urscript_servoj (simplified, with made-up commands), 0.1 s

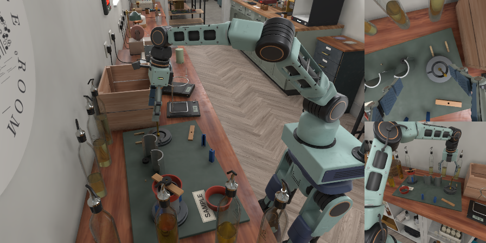R joints -17 42 -57 73 44 73 136, 632 -147 189, 22 2 -98, 7 -100 -1, 109. Torso joints 444. Base. Camera 629 699 691, -10 -83 -56, -99 15 -3
servoj([-0.2915, 0.7374, -0.9977, 1.2827, 0.7626, 1.2749, 2.3758])
rq_move(54)
set_torso([0.444])
set_base([0.000, 0.000, 0.0000])

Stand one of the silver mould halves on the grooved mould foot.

servoj([-0.2722, 0.6726, -0.8925, 1.4054, 0.8150, 1.1524, 2.0538])
set_base([0.000, 0.000, 0.0001])
